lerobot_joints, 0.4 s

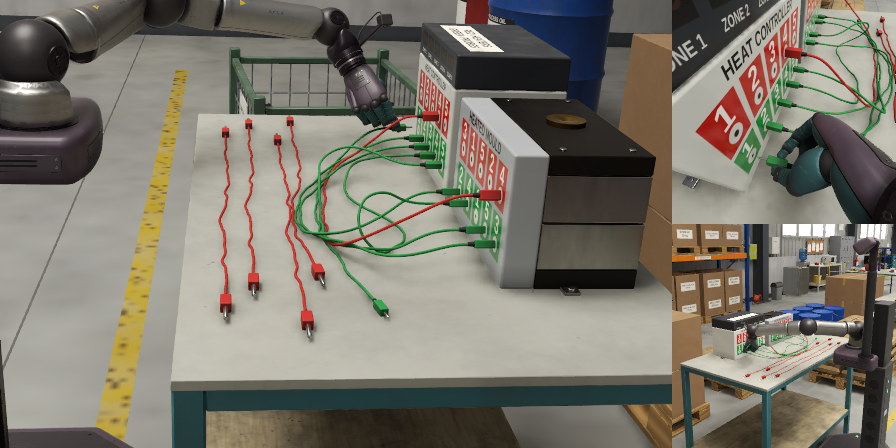R joints -58 82 -70 47 30 64 130, 713 296 62, 57 15 -81, 1 -99 -17, 2, tips 16 35 123, 16 57 124, 7 45 62, -10 43 56, -22 42 51. Torso joints 680. Base. Camera 357 -1601 574, 12 93 -36, 99 -11 5
{"j1.pos": -57.9, "j2.pos": 81.6, "j3.pos": -69.6, "j4.pos": 47.1, "j5.pos": 30.2, "j6.pos": 63.6, "j7.pos": 130.4, "grip.pos": 2, "thumb_x.pos": 16.1, "thumb_y.pos": 34.6, "thumb_z.pos": 123.4, "index_x.pos": 16.1, "index_y.pos": 57.5, "index_z.pos": 124.5, "middle_x.pos": 6.9, "middle_y.pos": 45.2, "middle_z.pos": 62.0, "ring_x.pos": -9.9, "ring_y.pos": 43.2, "ring_z.pos": 55.9, "little_x.pos": -21.9, "little_y.pos": 42.0, "little_z.pos": 50.9, "t1.pos": 680.2, "forward.pos": 0.0, "left.pos": 0.0, "turn_left.pos": 0.0}

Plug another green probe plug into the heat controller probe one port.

{"j1.pos": -57.1, "j2.pos": 82.5, "j3.pos": -69.4, "j4.pos": 45.4, "j5.pos": 30.3, "j6.pos": 64.4, "j7.pos": 131.7, "grip.pos": 0, "thumb_x.pos": 17.8, "thumb_y.pos": 40.7, "thumb_z.pos": 121.3, "index_x.pos": 17.0, "index_y.pos": 51.4, "index_z.pos": 122.4, "middle_x.pos": 6.9, "middle_y.pos": 45.2, "middle_z.pos": 61.9, "ring_x.pos": -10.1, "ring_y.pos": 42.8, "ring_z.pos": 55.4, "little_x.pos": -21.4, "little_y.pos": 41.6, "little_z.pos": 51.1, "t1.pos": 680.2, "forward.pos": 0.0, "left.pos": 0.0, "turn_left.pos": 0.0}
